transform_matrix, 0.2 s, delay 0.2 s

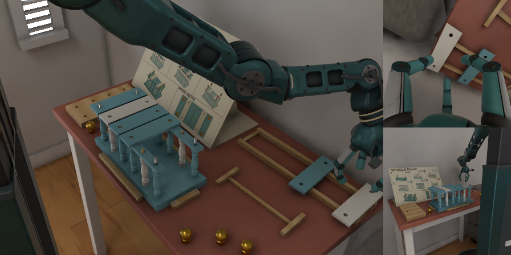R 635 -95 97, 0 0 -100, -38 93 0, 64, tips 0 -40 153, 35 20 152, -35 20 153. Base. Camera 53 -611 763, 25 74 -62, 95 -31 1
matrix: -0.927 -0.375 -0.004 0.635 -0.375 0.927 -0.002 -0.095 0.004 0.000 -1.000 0.097; gripper: 0.064; thumb: 0.000 -0.040 0.153; index: 0.035 0.020 0.152; middle: -0.035 0.020 0.153
base: 0.000 0.000 0.000

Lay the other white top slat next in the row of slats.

matrix: -0.927 -0.375 -0.002 0.635 -0.375 0.927 -0.002 -0.095 0.002 -0.001 -1.000 0.059
